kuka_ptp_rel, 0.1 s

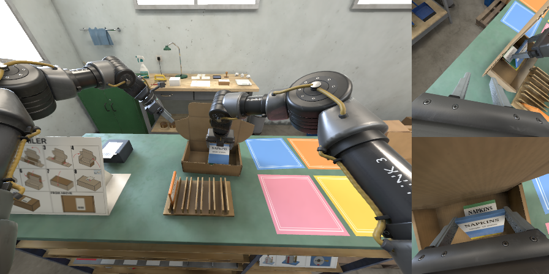R joints 108 -6 -120 70 -61 8 -12, 654 -6 100, 34 0 -94, 0 -100 0, 99. L joints 114 32 -119 67 -46 37 -98, 709 249 217, 27 -49 -83, -86 -51 2, 44. Torso joints 712. Base. Head 6 38. Camera 135 9 561, 78 8 -62, 10 -99 0

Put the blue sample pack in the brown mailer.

R: PTP_REL {A1 -0.94, A2 0.02, A3 -0.70, A4 0.97, A5 1.12, A6 -3.74, A7 0.94}
R: GRIP(89.8)
L: PTP_REL {A1 0.02, A2 0.05, A3 0.02, A4 0.10, A5 0.00, A6 -0.06, A7 0.02}
